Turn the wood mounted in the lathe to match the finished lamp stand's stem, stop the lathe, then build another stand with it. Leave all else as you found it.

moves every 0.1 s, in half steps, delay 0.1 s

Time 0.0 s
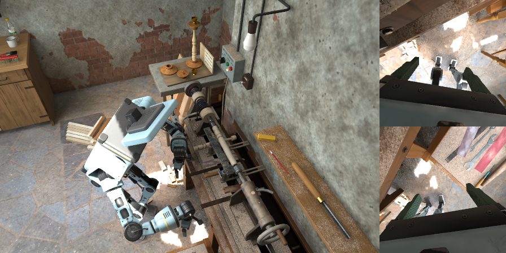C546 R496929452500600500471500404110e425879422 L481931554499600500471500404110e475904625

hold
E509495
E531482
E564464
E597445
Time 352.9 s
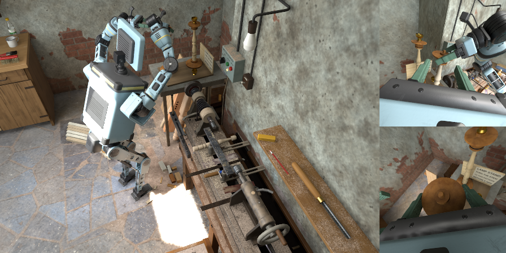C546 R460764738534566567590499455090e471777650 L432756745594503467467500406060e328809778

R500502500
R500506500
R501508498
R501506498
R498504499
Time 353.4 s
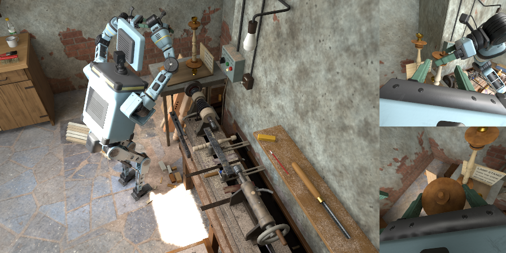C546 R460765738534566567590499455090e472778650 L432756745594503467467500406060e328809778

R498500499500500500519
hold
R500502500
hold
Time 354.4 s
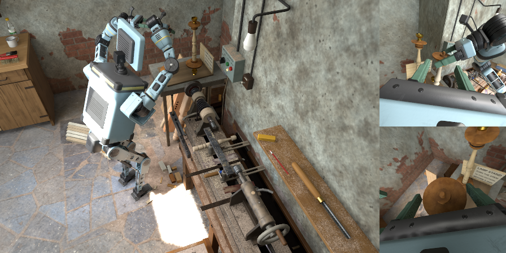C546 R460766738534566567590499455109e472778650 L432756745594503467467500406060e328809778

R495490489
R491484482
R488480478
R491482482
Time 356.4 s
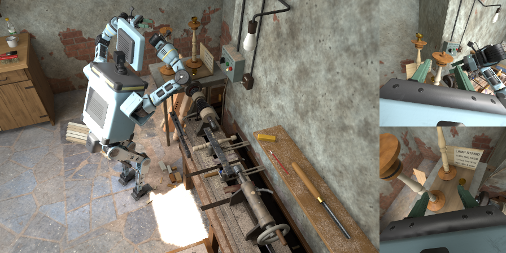C546 R472790713543567561581500442070e492788626 L432756745594503467467500406060e328809778

R544594505500508500500
R552590505500508500500
R559584505500506500500
R567580508500504500500
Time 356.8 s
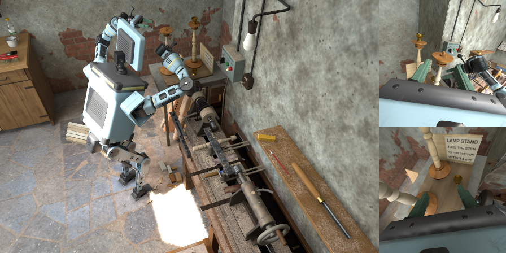C546 R483810714547567558578500437070e499800622 L432756745594503467467500406060e328809778

R571576509500504500500
R571572509500506500500
R567568508
R552554505498502499500
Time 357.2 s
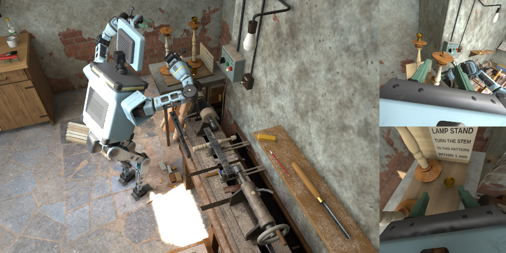C546 R498826716548567557576500435070e502812617 L432756745594503467467500406060e328809778

R536536504500502500500
R516516501
hold
hold
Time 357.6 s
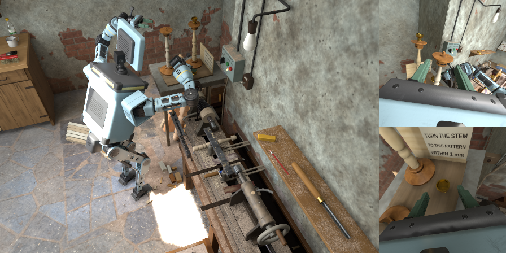C546 R503831716549567556575500434070e503815616 L432756745594503467467500406060e328809778

R500500500
R501502503
R509510508
R514520514
R520530520
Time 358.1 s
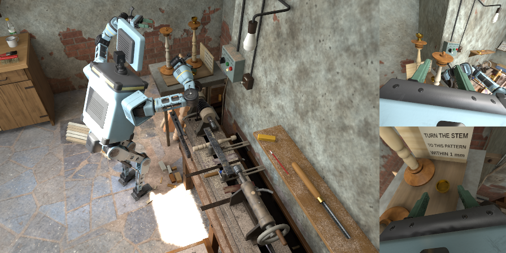C546 R505833718549567556575500434070e503816616 L432756745594503467467500406060e328809778

R522536524
R522534524
R521532523
R517526521
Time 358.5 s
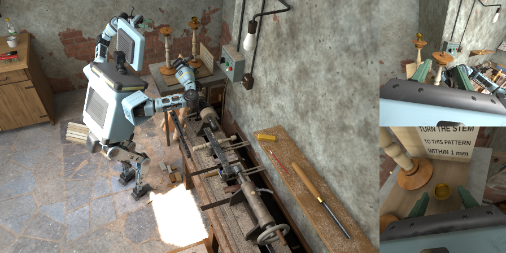C546 R510841723549567556575500434070e503821619 L432756745594503467467500406060e328809778

R513522516
R509514511
R507508507
hold
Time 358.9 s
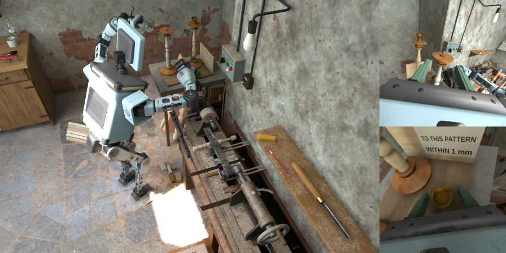C546 R512844726549567556575500434070e502823621 L432756745594503467467500406060e328809778

hold
R500500500500500500460
R500500500500502500460
R500500500500502500460
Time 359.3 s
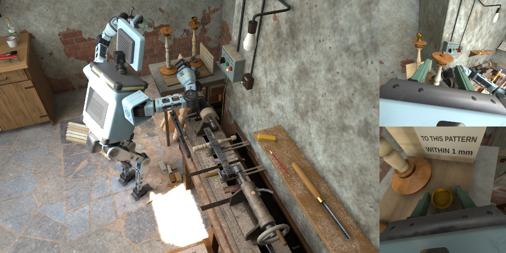C546 R512844726549567556575500434048e502823621 L432756745594503467467500406060e328809778

R500500500500500500460
R501500498500500500490
R501500498500500500490
R500500500500500500490
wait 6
R498494499
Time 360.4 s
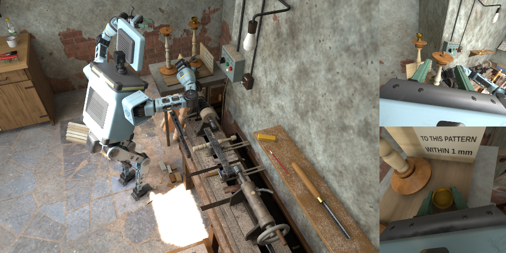C546 R512844726549567556575500434043e502823621 L432756745594503467467500406060e328809778

R498484496
R496470495e499478497
R493458493
R486446493500498500500
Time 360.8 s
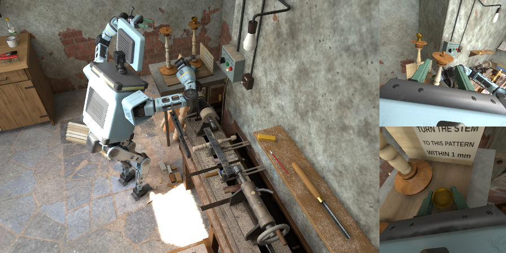C546 R511839725549567556575500434043e502819621 L432756745594503467467500406060e328809778

R479436496
R467422499500496500500
R458412501500494500500
R456406502500494500500e486444517
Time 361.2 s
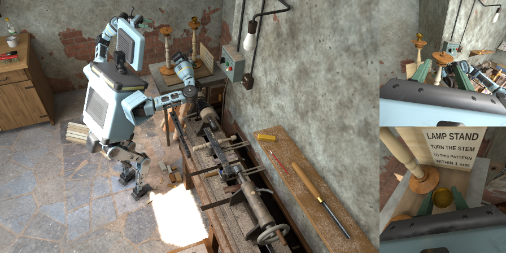C546 R504822724547567557577500436043e501811623 L432756745594503467467500406060e328809778

R458404501500496500500e482442519
R466400501500494500500e481446518
R473400501500492500500e479448517
R476402501500492500500e476448518
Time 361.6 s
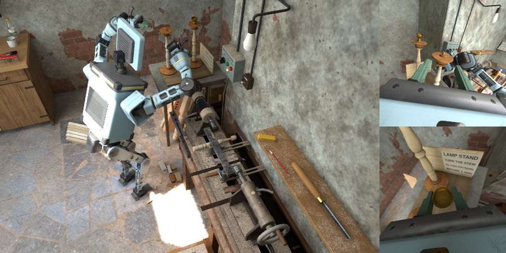C546 R496798725544567560580500441043e497799627 L432757745594503467467500406060e328809778

R477394502501494498500e471442519
R480394501501494498500e467440517
R480398501500492500500
R478398500500492500500
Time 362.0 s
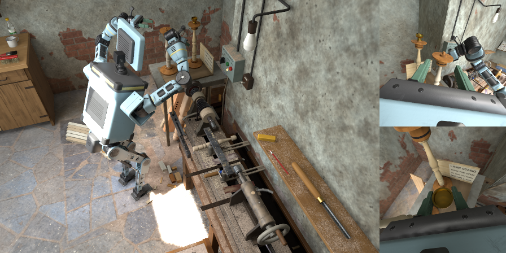C546 R492778725541567562583500444043e490786631 L432756745594503467467500406060e328809778

R478398500501494498500
R480396501501494498500
R478400500500492500500
R473414504500494500500
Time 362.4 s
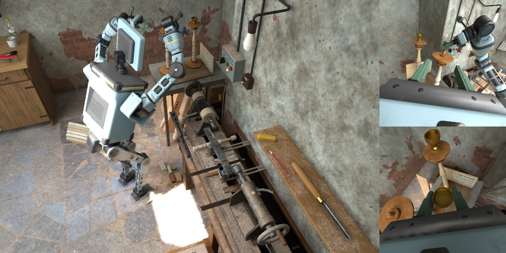C546 R487756725538567564586500449043e478774637 L432756745594503467467500406060e328809778

R466430511501494498500
R455458521
R446484527503496499500e465480520
R441496531502496501500e469488518
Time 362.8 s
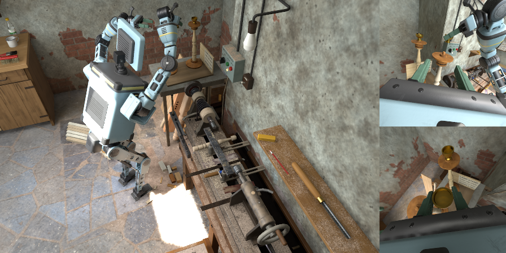C546 R478746729536567565588500452043e467767642 L432756745594503467467500406060e328809778

R440498529500496500500e467490521
R440500529500496500500e466492523
R440502529
R451506523500498500500
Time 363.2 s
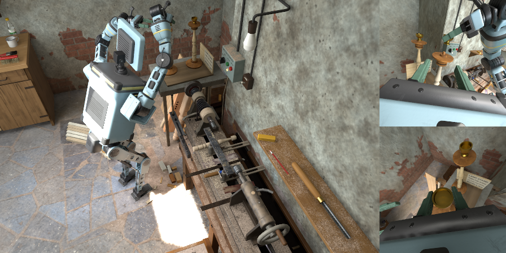C546 R465747736534567566589500455043e460765647 L432756745594503467467500406060e328809778

R466510516
R484514509500498500500
R495512504
R501506498
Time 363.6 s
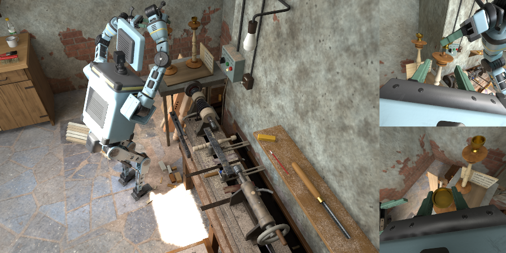C546 R460749738533567567590500456043e459766649 L432756745594503467467500406060e328809778

hold
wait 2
R500500500
R500502500
R500504500
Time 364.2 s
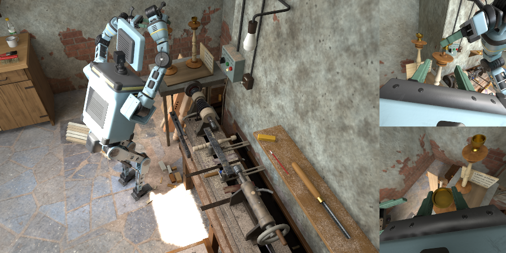C546 R460749738533567567590500456043e460766649 L432756745594503467467500406060e328809778

R502504501
R502506501
R500508500501500498500
R501508498
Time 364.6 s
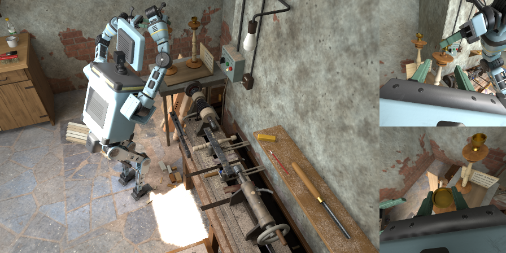C546 R460751738533567567590500456043e461767648 L432756745594503467467500406060e328809778

R503504499
R500502500
R500502500
hold
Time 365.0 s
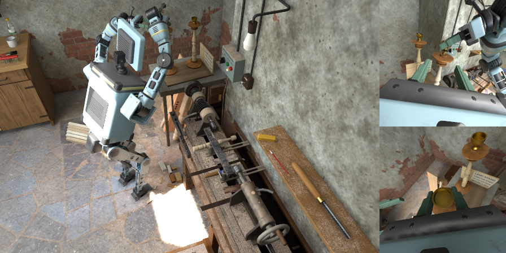C546 R460752738534566567590499456043e462768648 L432756745594503467467500406060e328809778

R500500500
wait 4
R498498499
hold
hold
hold
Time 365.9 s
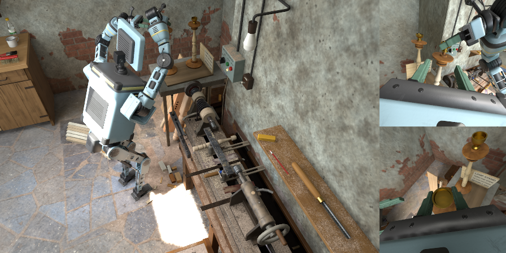C546 R460752738534566567590499456043e462768648 L432756745594503467467500406060e328809778

R500502500
R502504501
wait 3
R500502500
R500506500
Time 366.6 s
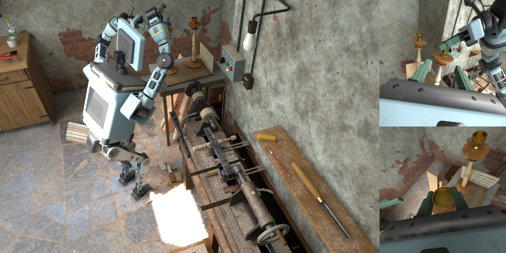C546 R461753738534566567590499456043e463768648 L432756745594503467467500406060e328809778

R500508500
R500506500
hold
hold
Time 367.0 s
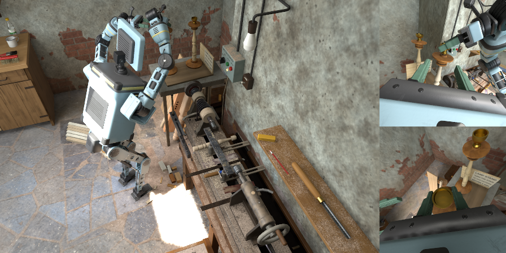C546 R461754738534566567590499456043e464769648 L432756745594503467467500406060e328809778

hold
R500504500
R500508500
R502508501
R502506501498500499500
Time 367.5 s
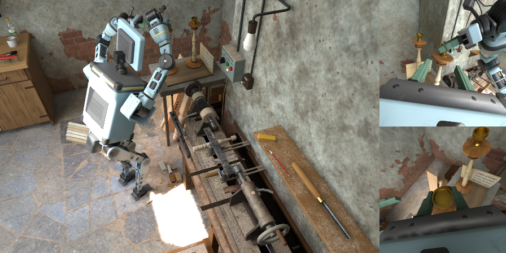C546 R461755738534566567590499456043e465770648 L432756745594503467467500406060e328809778

hold
R499508502
hold
hold
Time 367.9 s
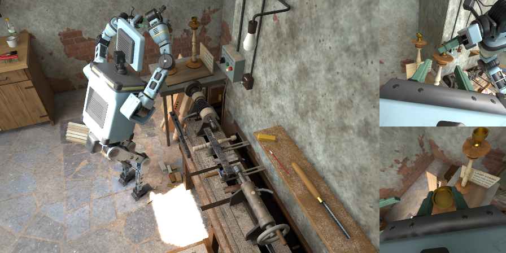C546 R461755738534566567590498456043e465770648 L432756745594503467467500406060e328809778

R501510503
R501512503
R502514504
R502516504
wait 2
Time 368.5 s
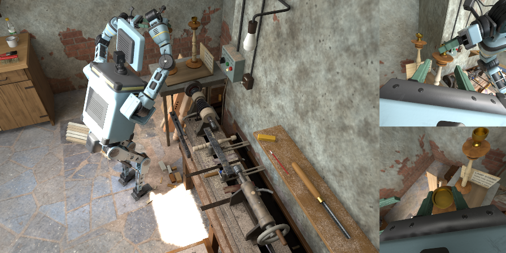C546 R461755738534565567590499456043e465770648 L432756745594503467467500406060e328809778

R503520507496500502500
R504522508
R503522509
R503522509
hold
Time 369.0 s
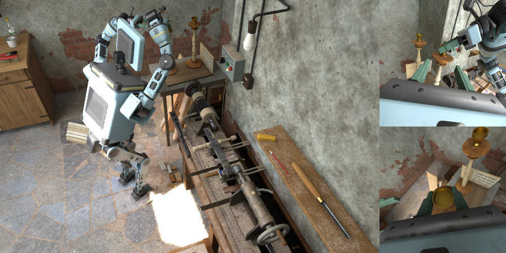C546 R461755738534566567590499455043e465770648 L432756744594503467467500406060e328809778

hold
R504526508
hold
R503528509
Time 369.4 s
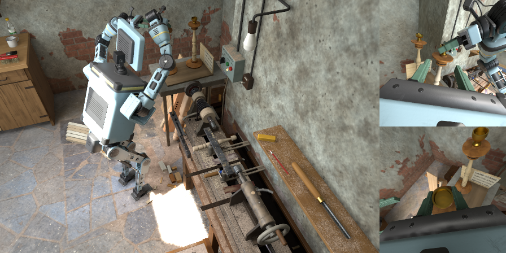C546 R461755738534565568589499455043e466770648 L432756745594503467467500406060e328809778

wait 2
R504522508
R503516507
R501512506
R501506503497500501500
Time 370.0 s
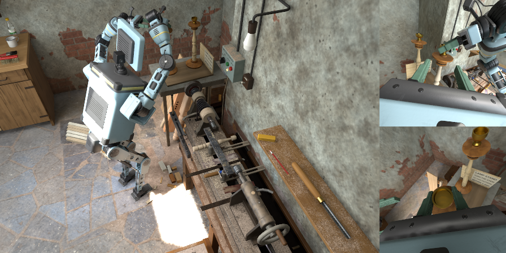C546 R461755738534566567589499455043e465770648 L432756745594503467467500406060e328809778

R502498501
R500490500
R498486499
R498484496
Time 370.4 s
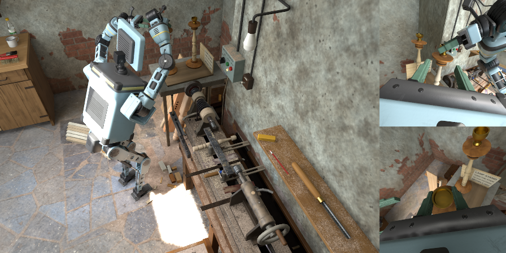C546 R461755739534567566590499455043e464769649 L432756745594503467467500406060e328809778

R498488496
hold
R500498500
hold
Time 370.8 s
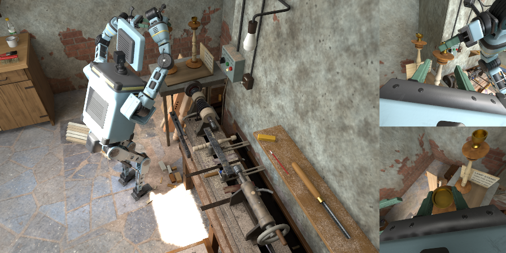C546 R461753738534567566589499455043e463769649 L432756745594503467467500406060e328809778

hold
hold
R498500499 L498500499500500500540
R498504499 L497500501500500500540
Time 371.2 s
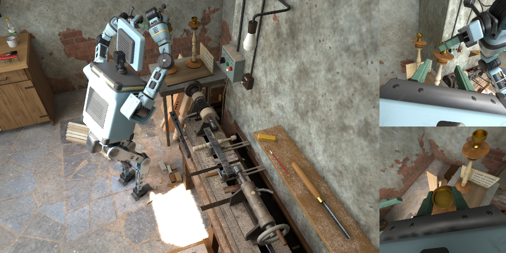C546 R461754738534567566590499455043e463769649 L432756745594503467467500406069e328809778

R501506498 L493500503500500500540
R501504498 L491500503500500500527
R498504499 L488500504
R498502499 L485502504
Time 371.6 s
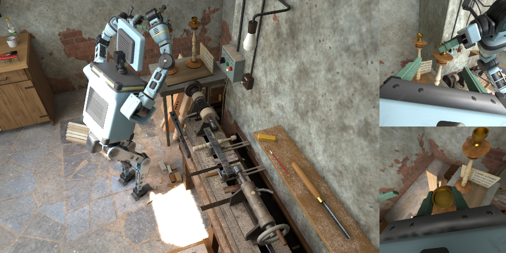C546 R461755738534567566590499455043e464770648 L430756746594503467467500406101e326809778

R498500499 L485502504
R498500499501500498532 L488500504
L492498502
hold
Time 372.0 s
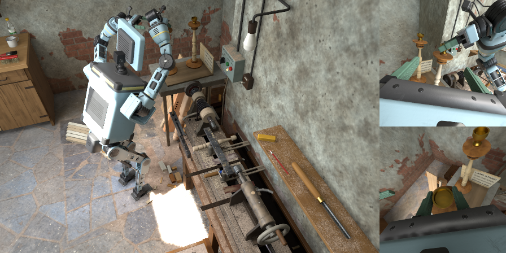C546 R460755738534566567589499455060e465770648 L428756746594503467467500406110e324810778

L499500502
R501500498
R497494493e499492490
R491484484
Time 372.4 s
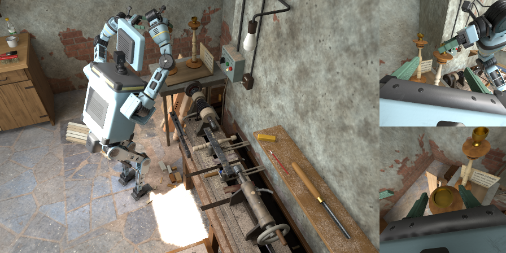C546 R460755738534566567589499455075e465769647 L427756747594503467467500406110e324810778

R484472470
R481464461499500502535
R481464453
R483472450500500500500
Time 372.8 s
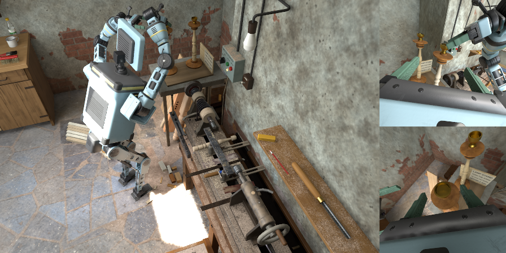C546 R457748730534566567589499455096e463765644 L427756746594503467467500406110e324810778

R489482445
R493494438
R494500436
R495500439
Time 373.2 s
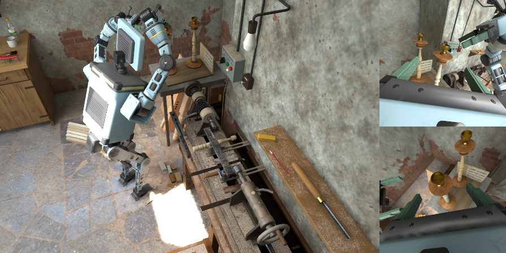C546 R454745715534566567589499455110e468764636 L427756746594503467467500406110e324810778

R497500455
R498502470e511498476
R497502486
hold
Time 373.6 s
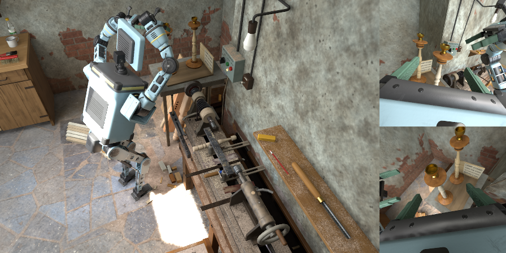C546 R454746709534566567589499455110e471764631 L427756746594503467467500406110e324810778

hold
hold
hold
hold
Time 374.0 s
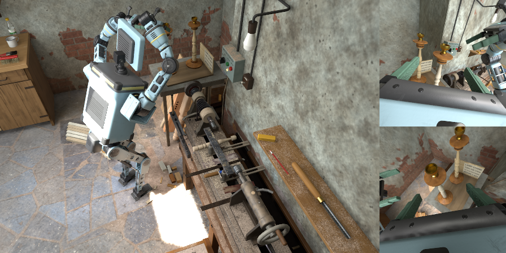C546 R454746709534566567589499455110e471764632 L427756746594503467467500406110e324810778

hold
hold
hold
hold
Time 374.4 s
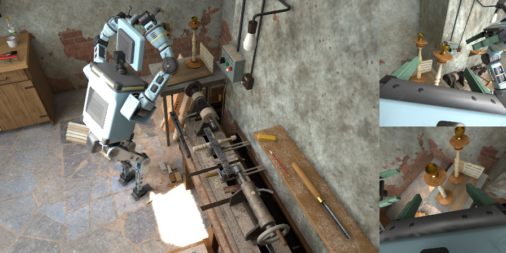C546 R454746709534566567589499455110e471764632 L427756746594503467467500406110e324810778

hold
hold
hold
hold
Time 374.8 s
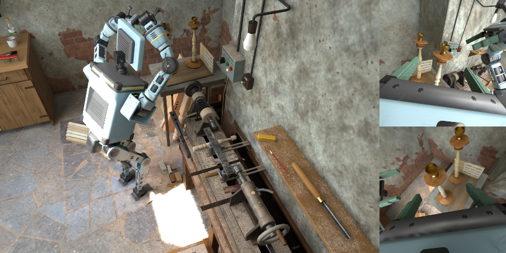C546 R454745709534566567589499455110e471764631 L427756746594503467467500406110e324810778

done
